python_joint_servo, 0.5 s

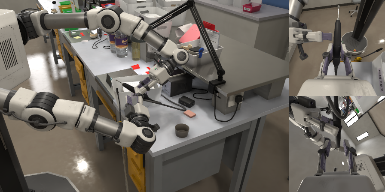R joints 75 -17 12 91 -104 17, 593 137 228, -47 86 19, -65 -20 -73, 40. L joints 101 8 44 36 -107 26, 594 193 215, -59 -66 -47, -69 71 -14, 21. Torso joints 711. Camera 908 -651 738, -28 81 -52, 95 32 -1
right.servo_j([1.313, -0.289, 0.210, 1.581, -1.813, 0.299])
right.gripper.move(0.040)
left.servo_j([1.771, 0.140, 0.775, 0.624, -1.872, 0.457])
left.gripper.move(0.021)
torso.move(0.711)

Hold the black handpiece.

right.servo_j([1.431, -0.348, 0.459, 1.604, -1.774, 0.151])
left.servo_j([1.772, 0.140, 0.776, 0.625, -1.872, 0.457])
left.gripper.move(0.000)
